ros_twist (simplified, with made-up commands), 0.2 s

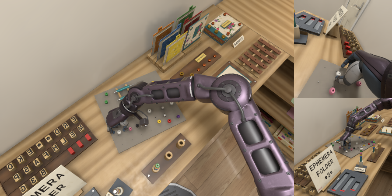R 485 80 40, -21 2 -98, 13 99 0, 17, tips 13 19 105, 13 60 105, 6 37 62, -9 34 55, -18 33 50. Camera 269 70 737, 39 -18 -90, -37 -93 3

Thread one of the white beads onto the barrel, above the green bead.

twist: {linear: {x: 0.005, y: 0.001, z: -0.014}, angular: {x: 0.00, y: 0.00, z: -0.04}}
gripper: {position: 0.017}
thumb: {thumb_x: 0.000, thumb_y: 0.000, thumb_z: 0.000}
index: {index_x: 0.000, index_y: 0.000, index_z: 0.000}
middle: {middle_x: 0.000, middle_y: 0.000, middle_z: 0.000}
ring: {ring_x: 0.000, ring_y: 0.000, ring_z: 0.000}
little: {little_x: 0.000, little_y: 0.000, little_z: 0.000}
